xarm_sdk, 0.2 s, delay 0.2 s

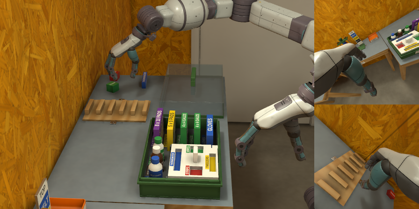R 913 -377 135, 0 -6 -100, 100 7 0, 50, tips 21 23 153, 30 93 155, 6 93 154. L 544 500 273, 0 0 -100, -100 0 0, 119, tips 21 14 152, 30 -130 154, 6 -130 154. Base. Camera 847 1506 913, -3 -90 -44, -100 5 -2
right.set_servo_cartesian([912.6, -377.2, 135.2, -179.9, 3.4, 93.8])
right.set_gripper_position(358)
right.move_thumb(21.4, 22.8, 153.4)
right.move_index(29.6, 93.3, 154.6)
right.move_middle(5.6, 93.4, 154.4)
left.set_servo_cartesian([543.5, 499.7, 273.0, 180.0, 0.0, -90.0])
left.set_gripper_position(850)
left.move_thumb(21.5, 13.7, 151.9)
left.move_index(29.9, -129.6, 153.6)
left.move_middle(5.8, -130.1, 154.5)
base.move(0.0, 0.0, 0.0)

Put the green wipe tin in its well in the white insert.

right.set_servo_cartesian([943.4, -453.4, 116.5, -180.0, 1.9, 70.4])
right.set_gripper_position(360)
right.move_thumb(21.5, 23.4, 153.4)
right.move_index(29.3, 93.6, 154.6)
right.move_middle(5.7, 92.8, 154.4)
left.set_servo_cartesian([543.5, 499.8, 272.9, 180.0, 0.0, -90.1])
base.move(-0.1, -0.1, 0.0)
